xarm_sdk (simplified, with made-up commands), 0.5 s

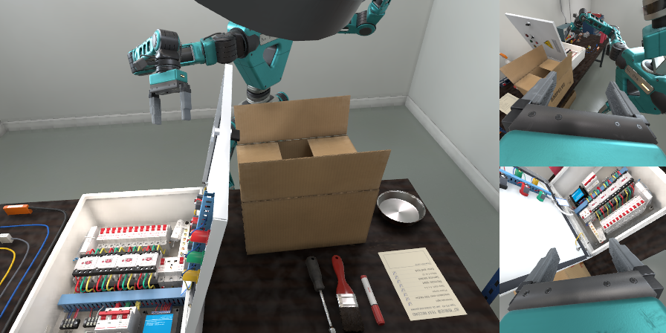R 267 -637 405, 43 -43 -80, -89 -38 -27, 94. L 382 88 589, -29 -90 -32, -92 35 -16, 94. Camera 976 -1035 837, -56 55 -62, 73 68 -6
right.set_servo_cartesian([267.4, -636.5, 404.8, -161.4, -32.9, -77.1])
right.set_gripper_position(850)
left.set_servo_cartesian([382.4, 88.2, 589.3, -153.8, -69.1, -135.7])
left.set_gripper_position(850)

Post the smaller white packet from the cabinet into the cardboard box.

right.set_servo_cartesian([278.0, -680.0, 339.0, -160.9, -25.9, -97.2])
left.set_servo_cartesian([382.4, 88.1, 589.5, -153.8, -69.1, -135.7])
